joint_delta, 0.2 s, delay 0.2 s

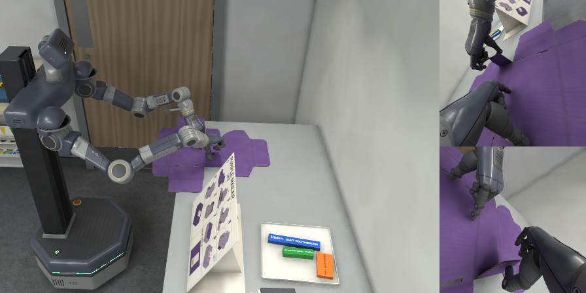R joints 17 73 -48 51 69 -58 -47, 729 -83 856, 39 3 -92, 47 85 23, 30, tips 16 16 107, 16 78 107, 6 44 74, -10 40 66, -21 39 60. L joints 13 61 -37 70 50 -84 -25, 615 59 813, 5 2 -100, -60 80 -1, 72, tips 15 14 122, 15 -103 124, 6 -43 75, -10 -40 66, -21 -39 59. Torso joints 400. Base. Camera 711 -1566 2001, 2 80 -60, 100 1 4

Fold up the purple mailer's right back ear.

R447490510435561518442500t501500499i500500500m500500500r500500500l500500499 L506497485494506507499485t502489503i501512503m500500500l500500500 B500500500
